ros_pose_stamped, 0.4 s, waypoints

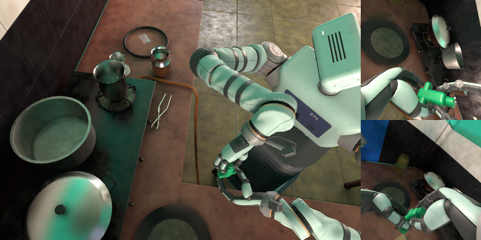R 534 -3 315, 5 13 -99, 95 -30 0, 17, tips 14 23 104, 17 53 105, 3 53 105. L 535 6 278, -18 -98 3, -63 14 76, 45, tips 11 -11 104, 18 -68 106, 3 -68 105. Camera 796 77 934, -34 -38 -86, -79 61 4
right_pose: {position: {x: 0.5344, y: -0.0026, z: 0.3147}, orientation: {x: -0.805, y: -0.590, z: -0.058, w: 0.040}}
right_gripper: {position: 0.0169}
right_thumb: {thumb_x: 0.0140, thumb_y: 0.0232, thumb_z: 0.1043}
right_index: {index_x: 0.0173, index_y: 0.0526, index_z: 0.1054}
right_middle: {middle_x: 0.0032, middle_y: 0.0527, middle_z: 0.1053}
left_pose: {position: {x: 0.5351, y: 0.0062, z: 0.2777}, orientation: {x: 0.630, y: -0.296, z: 0.185, w: 0.694}}
left_gripper: {position: 0.0447}
left_thumb: {thumb_x: 0.0107, thumb_y: -0.0109, thumb_z: 0.1045}
left_index: {index_x: 0.0175, index_y: -0.0680, index_z: 0.1057}
left_middle: {middle_x: 0.0032, middle_y: -0.0684, middle_z: 0.1053}

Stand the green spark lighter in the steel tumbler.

right_pose: {position: {x: 0.5338, y: -0.0083, z: 0.3147}, orientation: {x: -0.806, y: -0.588, z: -0.058, w: 0.039}}
right_gripper: {position: 0.0022}
right_thumb: {thumb_x: 0.0140, thumb_y: 0.0380, thumb_z: 0.1001}
right_index: {index_x: 0.0170, index_y: 0.0425, index_z: 0.1022}
right_middle: {middle_x: 0.0035, middle_y: 0.0468, middle_z: 0.1031}
left_pose: {position: {x: 0.5490, y: 0.0570, z: 0.2804}, orientation: {x: 0.630, y: -0.295, z: 0.185, w: 0.694}}
left_gripper: {position: 0.0471}
left_thumb: {thumb_x: 0.0148, thumb_y: -0.0090, thumb_z: 0.1050}
left_index: {index_x: 0.0175, index_y: -0.0677, index_z: 0.1057}
left_middle: {middle_x: 0.0034, middle_y: -0.0675, middle_z: 0.1054}
